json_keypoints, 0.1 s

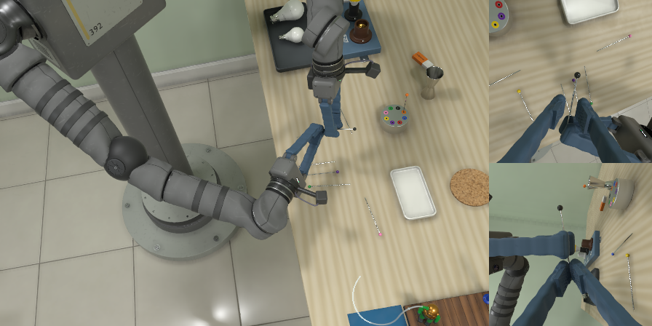R 595 141 121, -19 98 3, 27 8 -96, 0. L 626 164 137, 23 -16 -96, 36 -90 24, 16. Camera 1006 -392 1129, -41 31 -86, 74 66 -12
{"right": {"points": [617.7, 23.6, 117.8, 592.1, 140.5, 130.8, 597.5, 142.2, 111.6]}, "left": {"points": [597.7, 182.6, 252.2, 632.1, 147.5, 141.3, 619.0, 180.0, 132.8]}}

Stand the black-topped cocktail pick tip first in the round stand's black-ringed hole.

{"right": {"points": [617.9, 23.6, 117.9, 592.3, 140.6, 131.0, 597.8, 142.2, 111.8]}, "left": {"points": [598.0, 182.7, 252.3, 628.7, 154.2, 139.4, 621.4, 172.2, 134.6]}}
